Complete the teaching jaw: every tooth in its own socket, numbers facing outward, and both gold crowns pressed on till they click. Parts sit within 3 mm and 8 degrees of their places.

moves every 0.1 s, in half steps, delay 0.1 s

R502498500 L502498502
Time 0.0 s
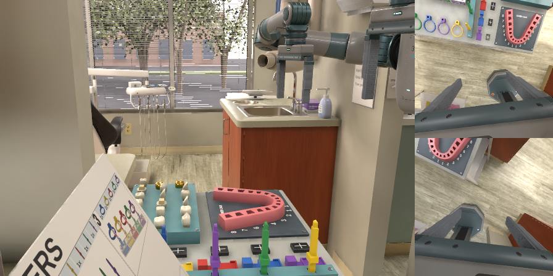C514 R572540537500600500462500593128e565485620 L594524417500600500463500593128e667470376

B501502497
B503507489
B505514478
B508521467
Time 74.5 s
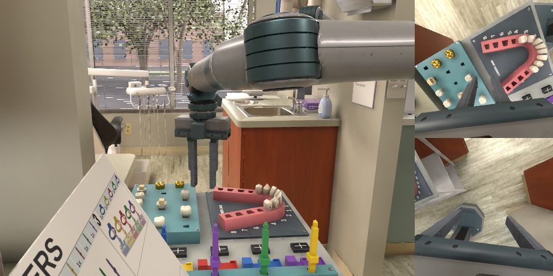C514 R589539560500600500543500590128e646485622 L499583457501600500597499477037e531500378

L443514516500454502500
L459530511500462502500
L476542506500470502500
L490542503e497520518
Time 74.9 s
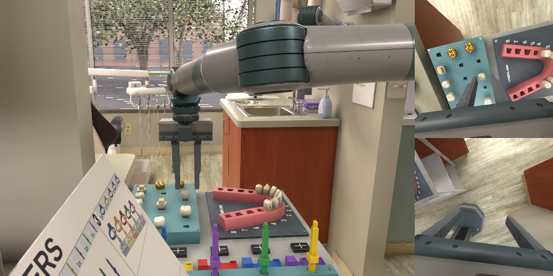C514 R589540561500600500543500590128e646485622 L490586460501600500600499502037e528502384

L498532500e497514514
L502518500e500506506
hold
L502500500502500500500
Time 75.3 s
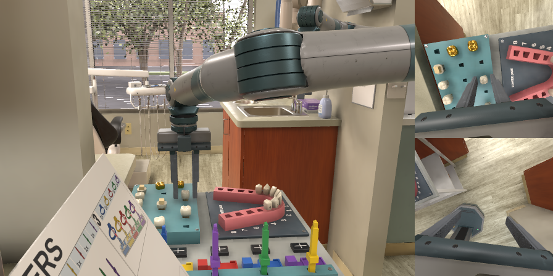C514 R589540560500600500543500590128e646484622 L489591460500600500600500507037e528505386

hold
hold
L502498500500500500483
hold
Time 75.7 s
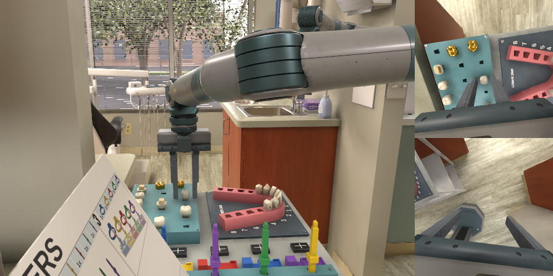C514 R589539560500600500543500590128e646485622 L489592460500600500600500507036e528505386

hold
L502490500500500500497
L502476500
L504456500500496500500
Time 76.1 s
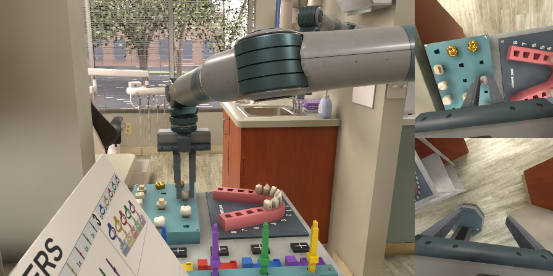C514 R589539561500600500543500590128e646485622 L489591460500600500600500507021e528505386

L504440500500490500500
L512436501500480500500
L522440504500468500500
L537454509500458500500
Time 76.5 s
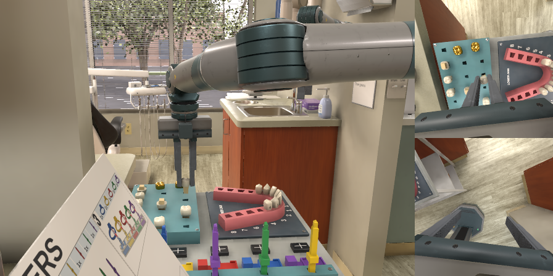C514 R589539560500600500543500590128e646485622 L489582460500600500599500514021e528502385

L553470514500454500500e500484496
L565484517500452500500e500488498
L573492517500450500500e500492500
L575496517500450498500
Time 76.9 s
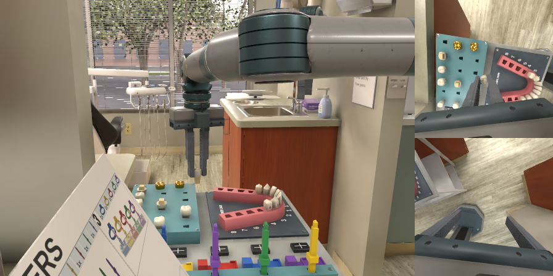C514 R589539560500600500543500590128e646485622 L498577462499600500592500540021e529498383

L575498519500450498500
L573498519500450498500
L575498519500450498500
L575498519500450498500
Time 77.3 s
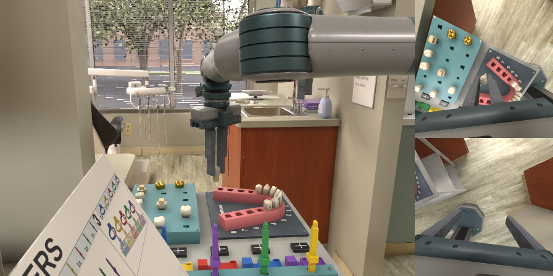C514 R589539560500600500543500590128e646485622 L510577465499600500576500565021e529498383

L575498517500450498500
L573498517500450498500
L573498517500450500500e493498520
L567506517500450500500
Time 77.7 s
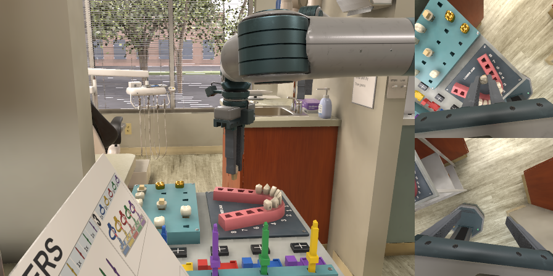C514 R589539561500600500543500590128e646485622 L522577469500600500555500584021e529499384

L559514516500450498493
L545528511500456498500
L530540506500464498500
L516542503500476500500
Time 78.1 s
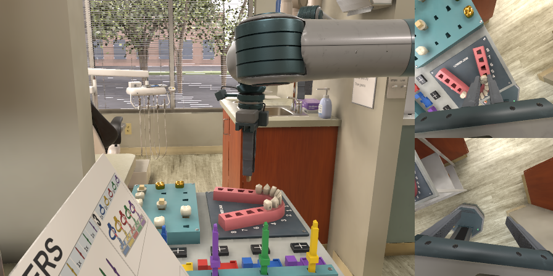C514 R589539561500600500543500590128e646485622 L531580471500600500530500595020e528500387

L508536501
L504524498
hold
hold
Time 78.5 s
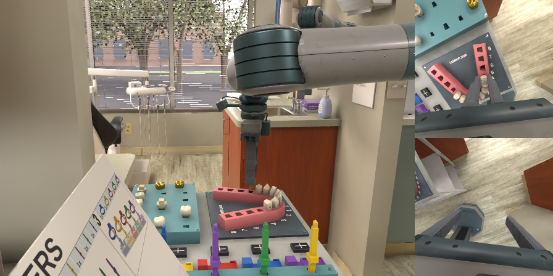C514 R589540561500600500543500590128e646485622 L532586471500600500522500598020e528504388

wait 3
L502500500
L502502500
L502508500
L500510498
